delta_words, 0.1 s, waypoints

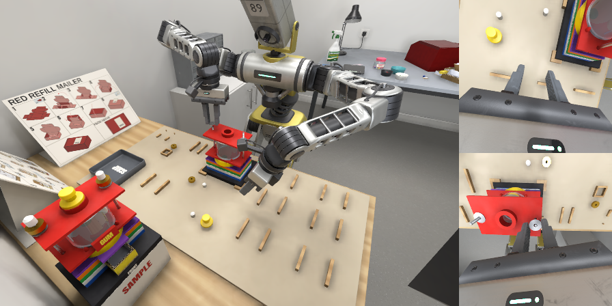R -69 364 638, 0 100 0, -96 0 29, 23. L 41 466 435, -40 88 24, 52 0 86, 42. Base. Camera 1398, -2 62 78, 100 3 0

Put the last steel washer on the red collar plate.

R down 28 tipaway 0 close 6 L left 1 up 1 B500500500
